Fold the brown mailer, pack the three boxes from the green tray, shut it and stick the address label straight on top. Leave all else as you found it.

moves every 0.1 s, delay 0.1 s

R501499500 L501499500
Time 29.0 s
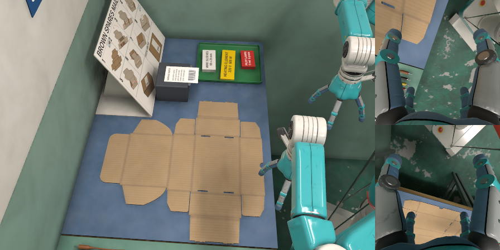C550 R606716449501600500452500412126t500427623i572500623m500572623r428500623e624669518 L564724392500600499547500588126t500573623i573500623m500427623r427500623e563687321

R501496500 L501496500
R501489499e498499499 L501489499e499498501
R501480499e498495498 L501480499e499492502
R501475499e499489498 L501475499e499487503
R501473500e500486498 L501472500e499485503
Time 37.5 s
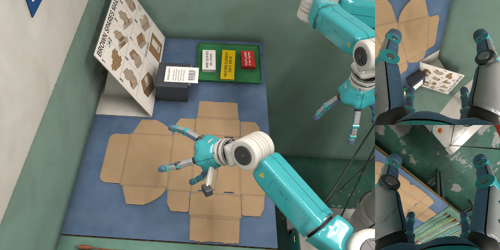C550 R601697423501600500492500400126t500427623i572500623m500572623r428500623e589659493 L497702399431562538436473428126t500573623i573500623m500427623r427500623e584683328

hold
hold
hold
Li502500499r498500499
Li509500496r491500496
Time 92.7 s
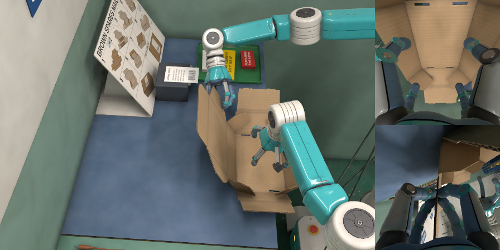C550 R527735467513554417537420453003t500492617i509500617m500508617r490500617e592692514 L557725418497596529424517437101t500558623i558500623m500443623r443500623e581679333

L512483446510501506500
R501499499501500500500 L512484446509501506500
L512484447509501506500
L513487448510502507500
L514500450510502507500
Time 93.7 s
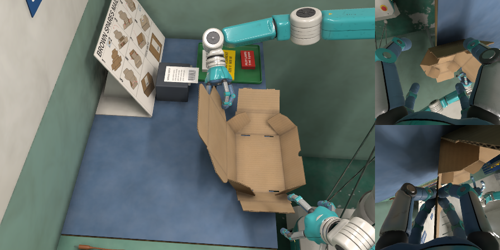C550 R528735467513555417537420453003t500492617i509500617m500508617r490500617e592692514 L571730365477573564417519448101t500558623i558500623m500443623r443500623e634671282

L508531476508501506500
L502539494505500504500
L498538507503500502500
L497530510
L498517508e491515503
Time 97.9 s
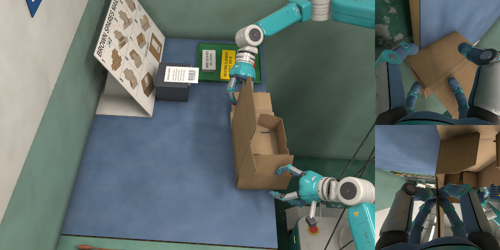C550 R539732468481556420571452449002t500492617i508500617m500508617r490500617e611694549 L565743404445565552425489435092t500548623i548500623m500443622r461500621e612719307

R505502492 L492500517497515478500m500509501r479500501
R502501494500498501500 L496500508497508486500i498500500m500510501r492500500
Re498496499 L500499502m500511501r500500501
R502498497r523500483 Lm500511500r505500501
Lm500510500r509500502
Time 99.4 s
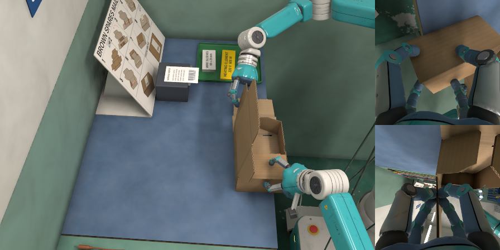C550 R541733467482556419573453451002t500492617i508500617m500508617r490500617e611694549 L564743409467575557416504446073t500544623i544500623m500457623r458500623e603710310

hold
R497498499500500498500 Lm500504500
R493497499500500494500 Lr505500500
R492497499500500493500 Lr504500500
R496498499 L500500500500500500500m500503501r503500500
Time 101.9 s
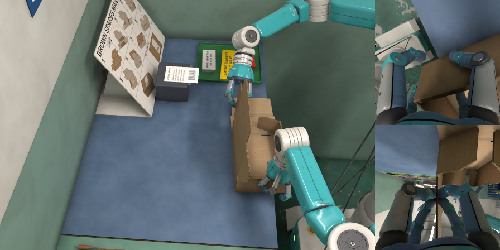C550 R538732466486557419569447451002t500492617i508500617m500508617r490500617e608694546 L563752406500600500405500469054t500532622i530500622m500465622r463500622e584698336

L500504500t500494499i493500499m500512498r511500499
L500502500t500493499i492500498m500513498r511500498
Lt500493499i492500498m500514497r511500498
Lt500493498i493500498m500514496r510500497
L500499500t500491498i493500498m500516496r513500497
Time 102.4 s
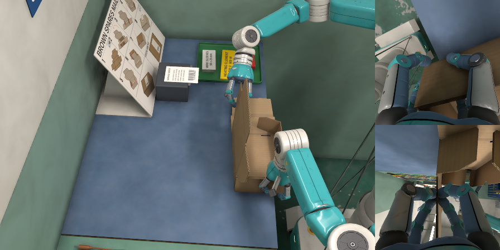C550 R538732466486557419569447451002t500492617i508500617m500508617r490500617e608694546 L563754406500600500405500469045t500528622i520500619m500469622r470500621e584699336

Lt500490497i494500498m500517495r514500496
L500498500t500489497i494500498m500518494r515500496
Lt500489496i495500498m500519493r516500495
Lt500489495i496500498m500521492r517500494
Lt500488495i496500498m500522492r518500493
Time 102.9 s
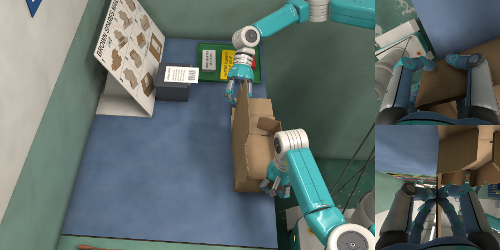C550 R538732466486557419569447451002t500492617i508500617m500508617r490500617e608694546 L563753406500600500405500468043t500526622i513500617m500470622r470500622e584699336

L501498501t500487495r519500493
L501497501t500486494i496500498m500523490r520500492
Li495500498m500524490r521500492
Lt500485493i494500497m500524489r522500491
L501497501t500484493i493500496m500525488r523500490
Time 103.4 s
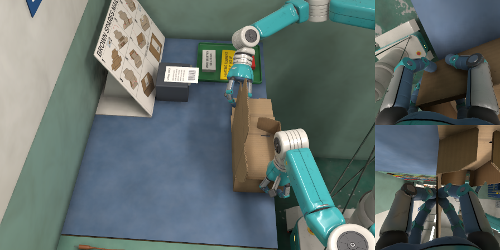C550 R538732467486557419569447451002t500492617i508500617m500508617r490500617e608693546 L563753406500600500405500468040t500525622i511500616m500472622r472500621e584699336

Lt500483492m500526487r524500489
Li492500495m500527487r525500489
Lt500483492i491500495m500528486r526500488
Lt500482491i490500494m500529485r527500487
Lt500481490i489500493m500530484r527500486
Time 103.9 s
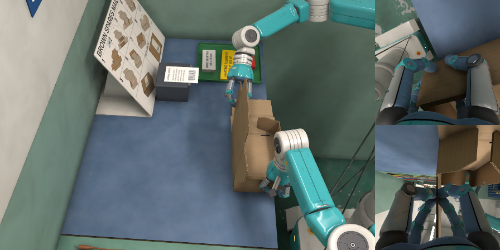C550 R538732467486557419569447451002t500492617i508500617m500508617r490500617e608693546 L563753406500600500405500468037t500524621i510500616m500473622r473500621e584699336

Li488500492m500531483r528500485
hold
hold
Lt500487493i489500493m500525485r518500490
Lt500487492i489500492m500526483r517500490
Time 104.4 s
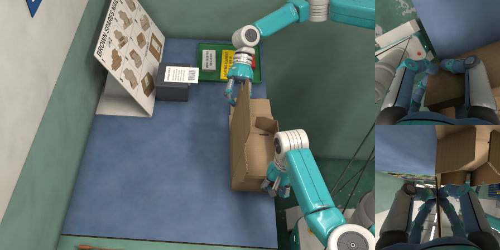C550 R538732467485557419569447451002t500492617i508500617m500508617r490500617e608693546 L564753406500600500405500468020t500515618i507500614m500481619r487500616e584699336

Lt500488493i489500492m500525484r515500491
R501500498
R500500498500500499500
R499499498500500498500
R498499497500499497500
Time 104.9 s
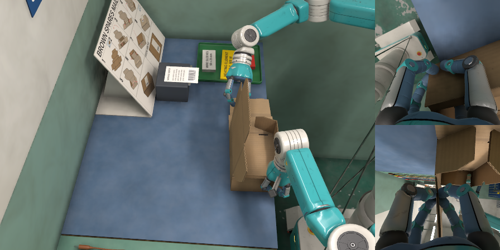C550 R537732467486557419568447450002t500492617i508500617m500508617r490500617e608693545 L563753406500600500405500469020t500515617i507500614m500482619r487500616e584699336

R498499498
R500499498
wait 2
Lt500493496i495500496m500519489r510500495
Lt500497498i499500499m500514492r505500498
L500499502t500499499i502500501m500511495r502500500
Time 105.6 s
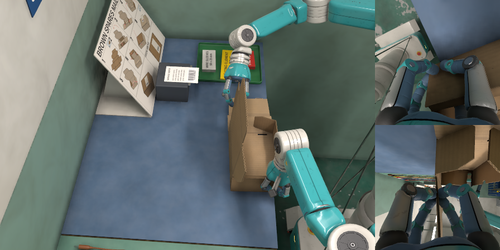C550 R536732467487557419568445451002t500492617i508500617m500508617r490500617e607693544 L563753406500600500405500468020t500515618i506500614m500482619r487500616e584699336

L500501502t500501500i505500503m500508497r499500501
L501502502i506500503m500506497r498500501
L501503501t500495500i499500501m500511497r503500500
L500503501t500495500i498500500m500509497r503500500
Li498500500m500508498r502500500
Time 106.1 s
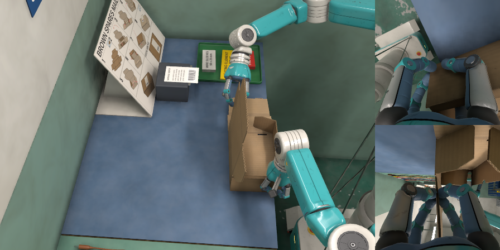C550 R536732467487557419568445451002t500492617i508500617m500508617r490500617e607693544 L564754406500600500405500469020t500516619i510500617m500483619r485500618e584699336

Lr502500500
Lt500497499m500507498
Lt500498500i502500502m500506499r500500501
Lt500499500i504500502m500504499r498500501
Lt500500501i505500503m500502500r497500502
Lt500501501m500501500r497500501
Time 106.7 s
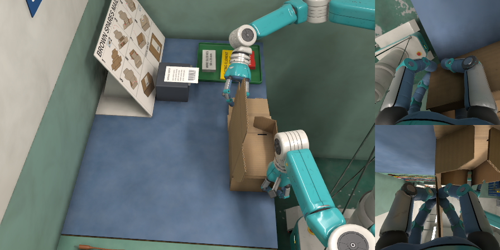C550 R536732467487557419568445451002t500492617i508500617m500508617r490500617e607693544 L564754406500600500405500469020t500516620i512500619m500483620r483500620e584699336

Li504500502r497500501
Lt500499501i500500501m500503500r500500501
hold
Li499500500r501500500
Lt500504501i505500501m500498501r496500501
Lt500513502i515500503m500489502r488500502
Lt500518502i520500503m500484502r483500502
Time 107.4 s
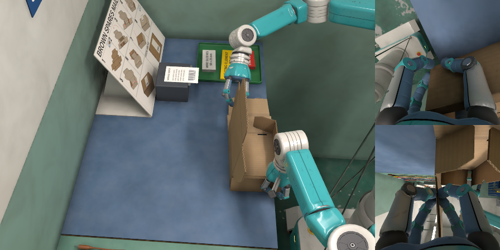C550 R536732467487557419568445451002t500492617i508500617m500508617r490500617e607693544 L563755406500600500405500469024t500518622i516500621m500481622r480500621e584699336

Lt500516501i517500501m500485501
Lt500512500i510500500
Lt500508499
Lt500502500
Lt500498500
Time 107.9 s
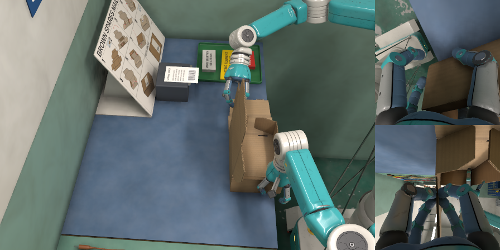C550 R537732466488557419568445451002t500492617i508500617m500508617r490500617e607694544 L563755406500600500405500469061t500539623i535500623m500465623r465500623e584699336

hold
Lt500498500
hold
Lt500499500
L501498500500499500500
L501493499500496500500t500499500
L501485497500493500500
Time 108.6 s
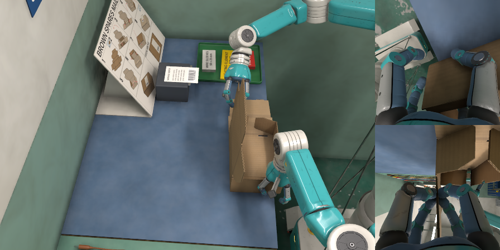C550 R537732466488557419568445451002t500492617i508500617m500508617r490500617e607694544 L563754406500600500406500466058t500536623i535500623m500464623r465500623e584699336

L501474497500493500500
L500465498500494500500
L496462498
L491464500500502500500
L480472502500519500500
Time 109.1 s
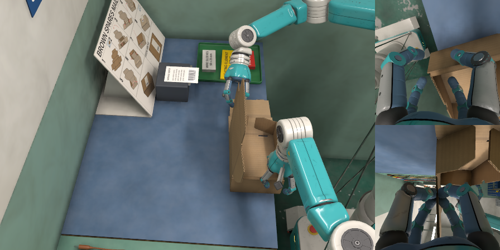C550 R537732466488557419568445451002t500492617i508500617m500508617r490500617e607694544 L561737405500600500408500460058t500536623i535500623m500464623r465500623e582691336

L471481504500534500500
L473493504500533500500
L480503503500523500500
L489508501500512500500
L497509500
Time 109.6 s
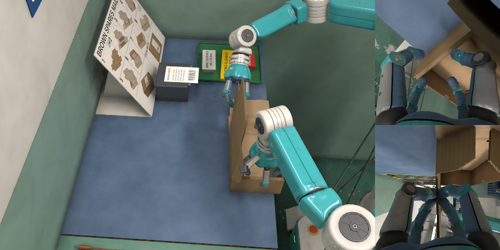C550 R537732466488557419568445451002t500492617i508500617m500508617r490500617e607694544 L549734407501600500400501504058t500536623i535500623m500464623r465500623e580686341

R499499500500501498500 L501507500
R497499500500501496500 L502504500
R495498500500500495500
R495498500500500495500 L501501500
R497498500500500497500 L500501500
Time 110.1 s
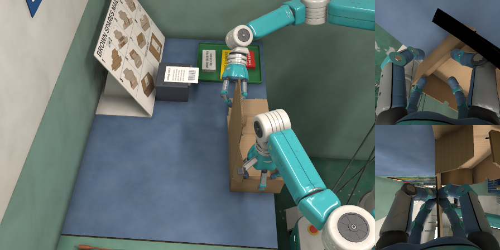C550 R535732467491558419564440451002t500492617i508500617m500508617r490500617e604693541 L549737407500600500400500506058t500535623i535500623m500464623r465500623e580688341

L501502500
L501504500
L501506500
L501509500
R500499500500500499500 L501510500
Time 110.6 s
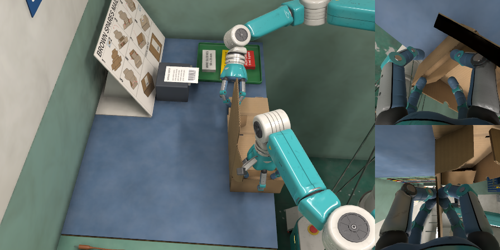C550 R535732467492558419563440451002t500492617i508500617m500508617r490500617e604693540 L549737407500600500400500505058t500535623i535500623m500463622r465500623e580688341

R497500500500495498500 L502511500t500502501m500502501
R493500500499489497500 L502511499
R492500499499487497500
R493500499499487497500i481500485m500480484r522500483
R496500498499492498500t500505497i488500492m500487492r515500491 Lm500502502
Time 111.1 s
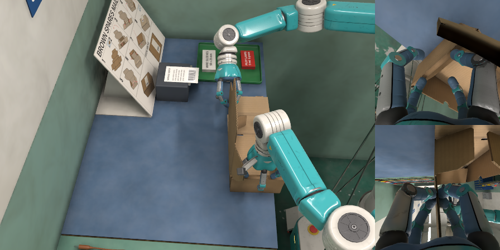C550 R532732467509556418568436464002t500492617i508500617m500508617r490500617e597694528 L549737407500600501400499506058t500535623i535500623m500464622r465500623e580689341

Rt500493503i504500502m500503502r498500501
Rt500483506i516500506m500516506r486500505
Rt500482506i519500507m500519506r483500506 Lm500502502
Ri516500505m500517505r484500505
Rt500496501i507500502m500508502r493500502
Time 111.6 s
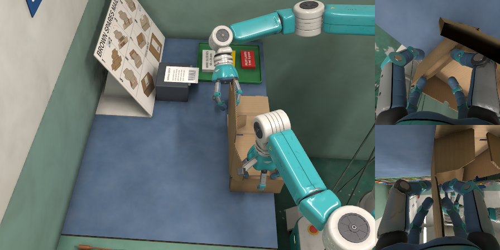C550 R532733466511556418568436466036t500475623i524500623m500524623r476500623e596694526 L549737407500600501400500506058t500536623i535500623m500464623r465500623e580689341

Rm500502500
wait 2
R500497519
R501495538 Lt500501501
R501495546
R502496542t500496500i504500500m500504500r496500500e505493513 L501509499t500506501i505500500m500497501r495500500
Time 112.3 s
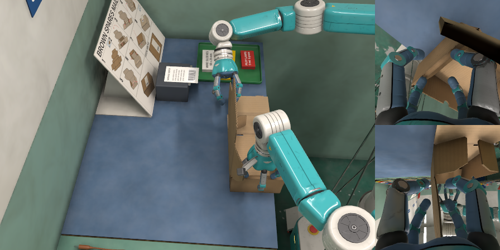C550 R533731477511556418569436466038t500474623i526500623m500526623r474500623e598693531 L549737407500600501400500505058t500536623i535500623m500464623r465500623e580689341

R509499531503500501500t500495500i505500500m500505500r495500500 L505497498499499500500t500509501i506500500m500494501r494500500
R516502521505502502500 L508484501500496499500t500510501m500493501
R521504516506503502500 L506482517505486498500t500509500
R522502515506503502500 L502488534510475496500t500500499i502500500m500498499r498500500
R520503514506503502500 L499495541512470494500t500497499
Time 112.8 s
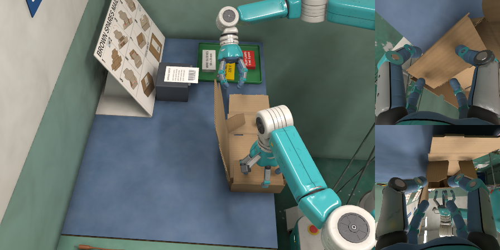C550 R538732491508561421569440460048t500469623i531500623m500531623r470500623e605691543 L551733410502600504400502496073t500545624i541500623m500459624r459500623e580687342

R520504514506503502500 L498497542513469494500
R521504514506503502500 L499496542513469494500t500497500
R521504515506503503500 L500497543512471494500
R521504515506502503500e522490519 L500499547509478496500t500499500
R519505513505502502500t500497500i503500500m500503500r497500500e520489516 L501502552506487498500
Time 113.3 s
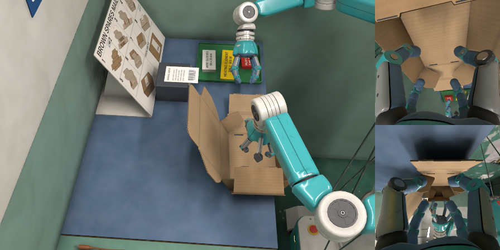C550 R550736499500571430569449448048t500469623i531500623m500531623r469500623e620687558 L550731436503595530421521442070t500541623i542500623m500458623r458500623e580693358

R513509504504502501500 L503507555503494499500
R506514494504501500500 L504512552
R502517487503500500500 L502518536
R501517486502500500500 L501523517
R501511491 L501528505
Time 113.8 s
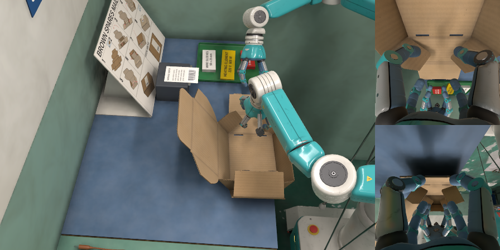C550 R555743498497576435568454443054t500466623i534500624m500534623r466500623e622688559 L551738461502594534427524437070t500541623i542500623m500458623r458500623e583695378

R501503496501500500500 L501530501
L501524496
R500498500 L501515490
L500508484
L500503481e496503480
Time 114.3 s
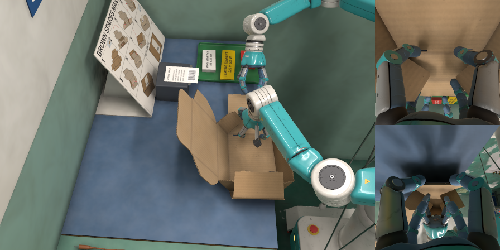C550 R555745497497577436568454443054t500466623i534500624m500534623r466500623e621688559 L551751459501594534426524437070t500541623i542500623m500458623r458500623e584702375

L500501481
L500501484
L500504490
L500506496
L501505499m500501500
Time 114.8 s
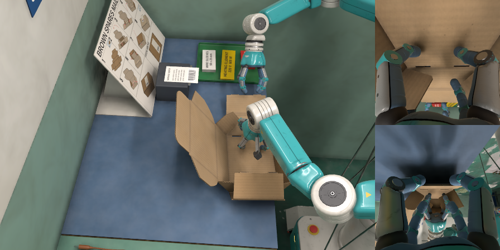C550 R555745497497577436568454443054t500466623i534500624m500534623r466500623e621688559 L550753451501594534426524437069t500541623i542500623m500458623r458500623e583703368

Lt500501500
hold
Lt500502501i500500501
R500497500t500504500i495500500m500496500r505500500 L501503499
R500491500t500505500i494500500m500495500 L497498499
R500484499t500505500i494500500r506500500 L492492499
R501478498t500505500i495500500m500495500r505500500 L486484499t500503500
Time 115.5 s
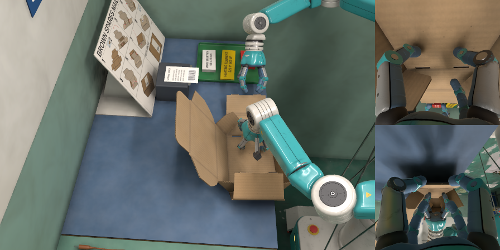C550 R555744497497577436568454443048t500469623i531500624m500531623r469500623e621688559 L550753451501594534426524437069t500541623i542500623m500458623r458500623e583702369

R502473498t500503499i495500498m500496499r505500498 L483481498500500500500i502500500m500498500r498500500
R501471499t500511496i483500493m500484494r516500493 L490486489494499500500
R500473499t500502500i495500499m500496499r504500499 L500493479488499501500t500502500i503500500m500497500r497500500
R497477496498501498500t500507498i490500497m500490497r510500497e496490498 L505498475486499501500t500501500r498500500
R493483495497503495500t500496502i508500503m500506503r493500503 L508501477486500501500
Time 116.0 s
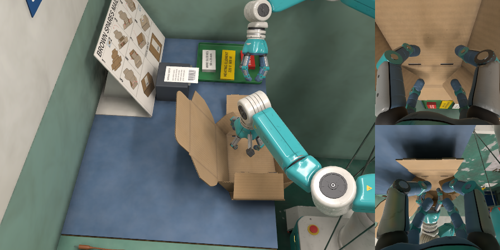C550 R554731496497577436568455443027t500479621i518500620m500520620r482500620e622682560 L544746446501597525427518434074t500544623i543500623m500457623r456500623e581696370

R486491493495505492500r493500503 L512505481488500500500
R480498491493507490500t500495502 L516510484490499500500
R478500490493508490500 L518512485491499500500
R478500490493508489500 L518511486492500500500
R479500491493508489500 L515509491495500500500
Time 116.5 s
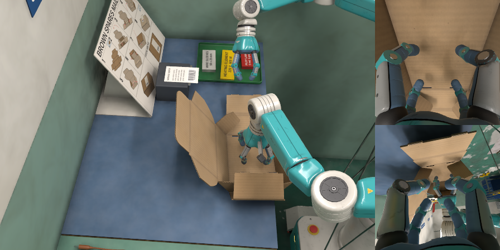C550 R545727491502569428552438442037t500475623i525500623m500525623r475500623e611685551 L552751434500600503428502431076t500544623i545500623m500456623r455500623e581697366

R479500491493508489500 L510508497
R478500491492508489500 L507507500
R478502490493508490500 L506505501
R481506490495506493500 L506503500
R484511490497503496500 L508503500500501500500
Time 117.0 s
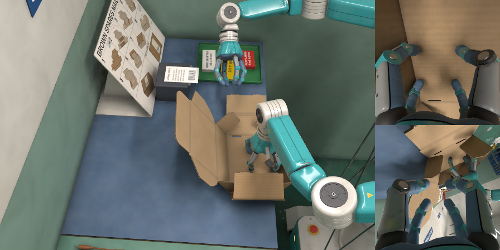C550 R532728486503558419529422445037t500475623i525500623m500525623r475500623e601690538 L556755432500600500428500431076t500544623i544500623m500456623r455500623e581699364

R486516490499501498500 L510503500500502500500i501500500
R488518490 L510502500500502500500i502500500
R491515492500501500500 L511502499500502499500
R495510495 L511502499500502499500i503500501r502500501
R498504498 L511502499500502500500m500497501
